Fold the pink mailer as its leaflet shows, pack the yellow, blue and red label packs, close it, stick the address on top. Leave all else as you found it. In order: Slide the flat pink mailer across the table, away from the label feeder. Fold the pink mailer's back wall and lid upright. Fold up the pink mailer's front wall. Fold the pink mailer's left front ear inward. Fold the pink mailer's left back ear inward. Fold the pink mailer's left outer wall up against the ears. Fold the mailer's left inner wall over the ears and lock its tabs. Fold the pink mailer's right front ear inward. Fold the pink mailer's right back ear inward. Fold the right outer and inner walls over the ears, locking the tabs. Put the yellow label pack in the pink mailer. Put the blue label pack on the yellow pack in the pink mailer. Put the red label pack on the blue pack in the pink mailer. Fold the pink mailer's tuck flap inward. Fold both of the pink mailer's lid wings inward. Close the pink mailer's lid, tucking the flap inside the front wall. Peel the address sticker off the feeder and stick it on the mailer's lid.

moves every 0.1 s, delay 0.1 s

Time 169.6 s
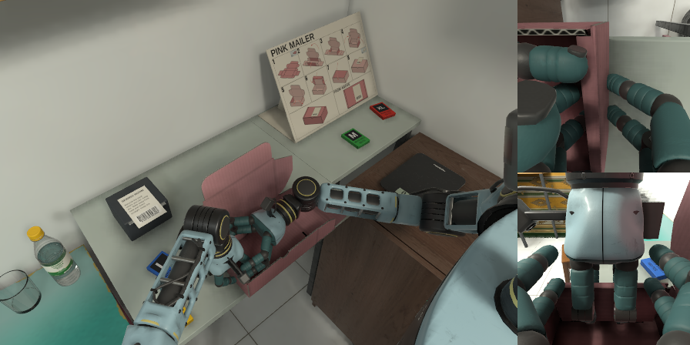C546 R484674355426516435434500575082t519451631i519549631m481549631r481451632e598662373 L481691354513598511423517438003t518508629i519488632m481489632r481509631e461631272

R556486524503500497500r500498499 L503500498i502538472m502536474r502466478
R573487529504501497500m500500499r500500499e566477514 L506500496500501500500i502538473m502536475r502467479
R581489530506500497500 L509500494i502538473m502536475r502467479
R582493528514496501500 L511500493t500486493i502532480m502530482r502473486
R580495524523491505500m500501500 L512500492500502499500t500487494i502530481m502528483r503476487
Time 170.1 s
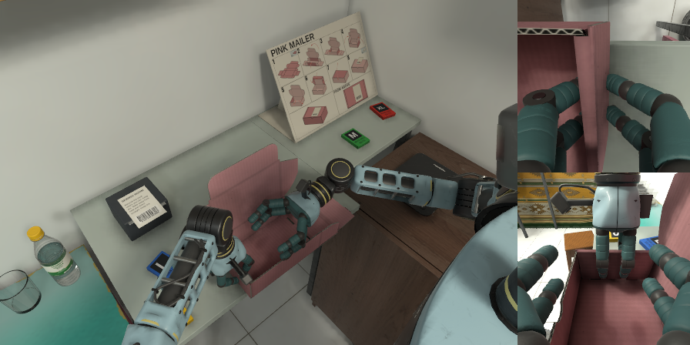C546 R506670366425522438436499577082t519451631i519549631m481548631r481451631e618656378 L483691353513599511423517439003t518507629i519489632m481489632r481508631e461631272

R572499518531486509500 L512500492i502530481m502528483r503475487
R565501513537482511500 L512500492i502530482m502528483r503475487
R559502509540480513500 L510501493i502530482m502528483r503475487
R556503508541479514500 L508501494500501500500i502530482m503528483r503475487
R555504507542479514500 Li502530482m503528483r503475487
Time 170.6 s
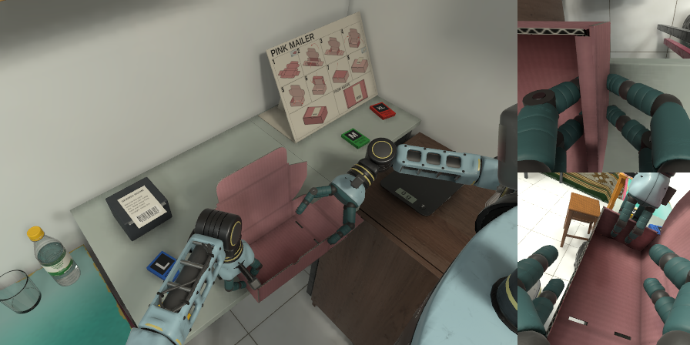C546 R532670373432540439427460555082t519451631i519549631m481549631r481451631e639641379 L487691351514598511422518440003t518508629i519489632m481489632r481508631e461632270

R554504506542479514500 Li502530482m503528483r503475487
R554504505542479514500 Lt500486493i502531480m502530481r503474486
R551503504540480513500 Lt500483492i502534477m502533479r503471483
R539502503529485509500 Lt500481490i502537474m502535475r502468480
R524502502518491504500 Li502538473m502537474r502467479
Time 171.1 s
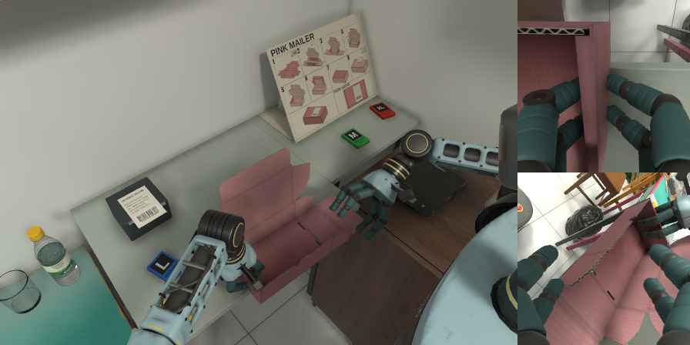C546 R554672377436559450432427501082t519451631i519549631m481549631r481451631e655633367 L488691350513599511422517440003t518508629i519489632m481489632r481508631e461632270

L500500499i502538473m502537474r502467479
R503501500503498500500 Lt500485493i502532480m503530481r503474486
R501500500 Lt500487495i503530482m503528483r503476488
Lt500487494i503530481m503529482r503476487
Lt500485493i503531480m503530481r503474486
